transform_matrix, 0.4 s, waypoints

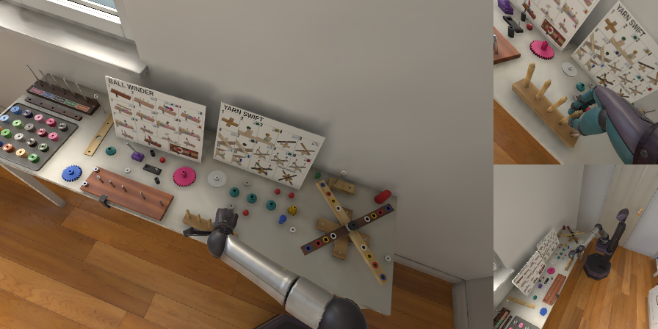R 398 537 99, 0 0 -100, 98 22 0, 3, tips 15 38 125, 24 57 126, 6 56 125, -10 40 60, -21 39 54. Base. Camera 120 439 1058, 50 9 -86, 33 -94 10
matrix: -0.219 0.976 -0.002 0.398 0.976 0.219 0.000 0.537 0.000 -0.002 -1.000 0.099; gripper: 0.003; thumb: 0.015 0.038 0.125; index: 0.024 0.057 0.126; middle: 0.006 0.056 0.125; ring: -0.010 0.040 0.060; little: -0.021 0.039 0.054
base: 0.000 0.000 0.000

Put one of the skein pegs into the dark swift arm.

matrix: -0.219 0.976 -0.008 0.398 0.976 0.219 -0.004 0.537 -0.002 -0.008 -1.000 0.127; gripper: 0.000; thumb: 0.016 0.047 0.122; index: 0.023 0.052 0.125; middle: 0.006 0.052 0.124; ring: -0.010 0.041 0.059; little: -0.021 0.040 0.053
